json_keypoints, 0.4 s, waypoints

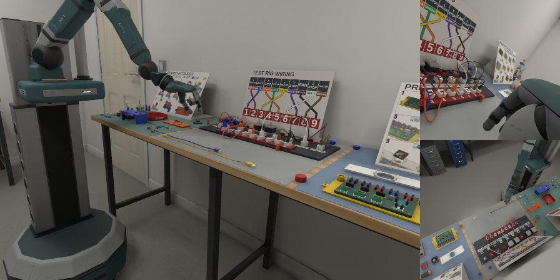R 565 370 131, 24 30 -92, 85 39 35, 12, tips 15 28 124, 15 66 125, 6 44 74. Base. Camera 1334 -312 297, -68 68 -27, 70 71 3
{"arm": {"points": [536.6, 333.0, 241.2, 551.4, 363.3, 124.9, 579.0, 375.9, 136.2], "thumb": [15.3, 27.7, 124.1], "index": [15.4, 66.3, 125.5], "middle": [6.4, 43.8, 74.3]}, "base": [0.0, 0.0, 0.000]}

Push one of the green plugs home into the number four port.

{"arm": {"points": [446.1, 371.9, 248.0, 471.6, 376.0, 129.7, 491.9, 399.4, 139.3], "thumb": [15.2, 27.0, 124.5], "index": [15.6, 66.4, 124.9], "middle": [6.3, 43.8, 73.6]}, "base": [-0.1, 0.0, -0.001]}
